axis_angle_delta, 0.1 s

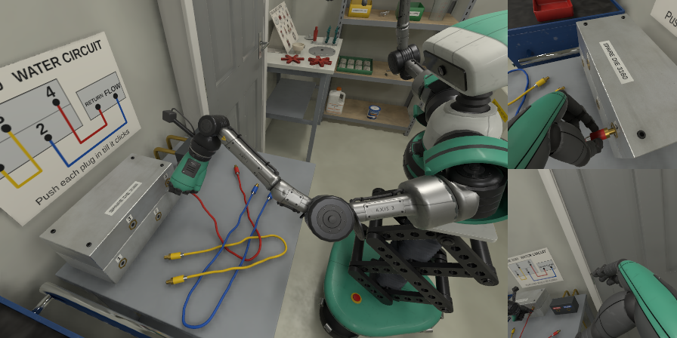R 445 -248 471, 24 82 -52, 97 -16 18, 96, tips 15 -12 123, 21 106 124, 4 106 125, -13 107 122, -28 104 102. L 721 377 101, 53 -17 -83, 10 -96 26, 2, tips 14 -33 124, 16 -57 125, 7 -45 63, -10 -42 56, -22 -41 51. Base. Camera 325 718 603, 31 -66 -68, -91 -41 -1

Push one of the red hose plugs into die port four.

right position: 0.1 0.0 0.0
left position: 0.4 -0.1 0.0; rotation: -0.01 1.00 0.01 1.6; gripper: 0.0; thumb: 0.6 -2.7 -1.2; index: 0.5 2.5 -1.2; middle: 0.0 0.1 0.0; ring: 0.0 0.0 0.0; little: 0.0 -0.1 0.0
base: 0.0 0.0 0.0
